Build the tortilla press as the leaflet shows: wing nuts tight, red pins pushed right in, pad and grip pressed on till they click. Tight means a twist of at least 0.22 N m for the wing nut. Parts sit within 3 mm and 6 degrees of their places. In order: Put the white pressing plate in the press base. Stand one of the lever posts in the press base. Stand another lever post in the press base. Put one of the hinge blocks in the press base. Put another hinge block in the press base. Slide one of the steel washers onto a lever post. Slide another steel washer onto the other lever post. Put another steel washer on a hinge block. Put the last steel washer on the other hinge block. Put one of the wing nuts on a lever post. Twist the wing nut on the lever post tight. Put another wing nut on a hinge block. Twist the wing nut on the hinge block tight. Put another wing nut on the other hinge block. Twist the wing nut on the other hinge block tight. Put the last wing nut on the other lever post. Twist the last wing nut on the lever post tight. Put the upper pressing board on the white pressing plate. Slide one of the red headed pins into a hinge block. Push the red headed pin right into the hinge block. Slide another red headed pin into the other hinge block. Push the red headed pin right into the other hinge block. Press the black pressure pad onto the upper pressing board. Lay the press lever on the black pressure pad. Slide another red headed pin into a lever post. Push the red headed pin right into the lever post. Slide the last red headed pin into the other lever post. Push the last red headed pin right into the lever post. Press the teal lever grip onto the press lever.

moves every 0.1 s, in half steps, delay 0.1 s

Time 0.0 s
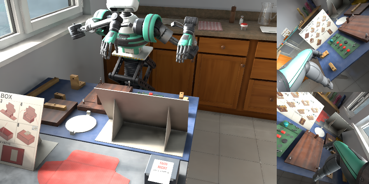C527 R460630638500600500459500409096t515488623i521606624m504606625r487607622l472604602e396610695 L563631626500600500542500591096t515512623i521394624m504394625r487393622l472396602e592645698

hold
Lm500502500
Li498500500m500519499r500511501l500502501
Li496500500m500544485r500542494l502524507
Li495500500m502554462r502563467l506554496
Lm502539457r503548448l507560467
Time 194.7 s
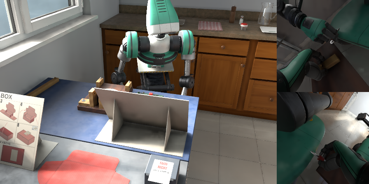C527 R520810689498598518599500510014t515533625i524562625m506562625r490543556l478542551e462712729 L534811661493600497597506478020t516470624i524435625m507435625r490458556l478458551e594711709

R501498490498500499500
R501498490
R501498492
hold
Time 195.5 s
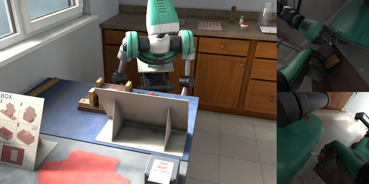C527 R520809686499598517599500510014t515533625i524562625m506562625r490543556l478542551e462712728 L534811661493600497597506478020t517470624i523435625m505435625r490457556l478458551e594711709

hold
R495480502
R490462505 Lt501468486i498517494m500515493
R480448502496500501500
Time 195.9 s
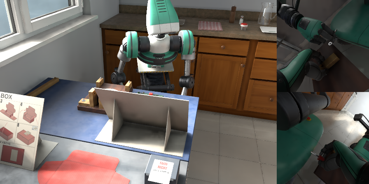C527 R519805687499599517599500510014t515533625i524562625m506562625r490543556l478542551e459711730 L534811661493600497597506478020t518470624i523434625m505436625r490457555l478458551e594711709

R468440493492498499500
R456434487490498499500
R447430482488498498500
R443430480486498497500e447464524
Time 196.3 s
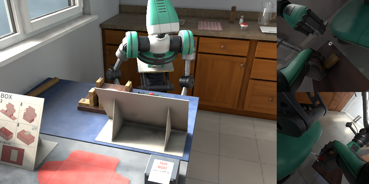C527 R511792684499600509599500511014t515533625i524562625m506562625r490543556l478542551e448705735 L534811661493600497597506478020t518470624i523434625m505436625r490457555l478458551e593711709

R445432481486496497500 Lt500468486
R457446485489498501500
R469460487492498499500
R480476491
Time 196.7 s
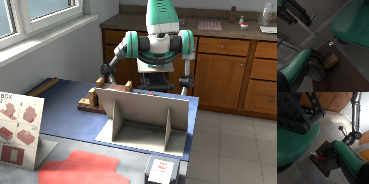C527 R501780680500600501599500513014t515533625i524562625m506562625r490543556l478542551e439698739 L534811661493600497597506478020t516470624i523435625m505436625r490457555l478458551e593711709

R489486496498500499500
hold
R498498499
hold
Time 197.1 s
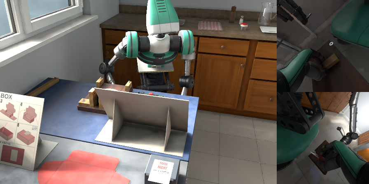C527 R500778680500600500599500513014t515533625i524562625m506562625r490543556l478542551e438697739 L534811661493600497597506478020t516470624i523435625m505436625r490457555l478458551e593711709

hold
hold
L499486491
L501476484t500468486m501516492
L514468484502498501500
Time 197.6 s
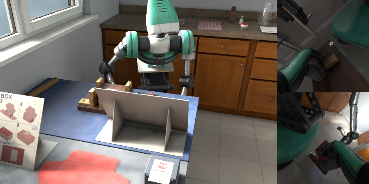C527 R500778680500600500599500513014t515533625i524562625m506562625r490543556l478542551e438697739 L534809660493600497597506478020t516470624i523435625m505435626r490457555l478458551e594711708

L530468493503494503500
L543464498503492503500
L551460501503490503500
L556460503503490503500
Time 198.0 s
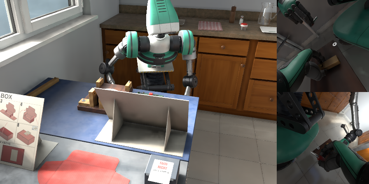C527 R500778680500600500599500513014t515533625i524562625m506562625r490543556l478542551e438697739 L543802659492600499598508484020t513469624i524435625m507434626r490457555l478458551e604712714

L558462503504490506500t504469487m498519491
L557460501504488506500
L556460503505488504500
L557456505503488503500t505469487
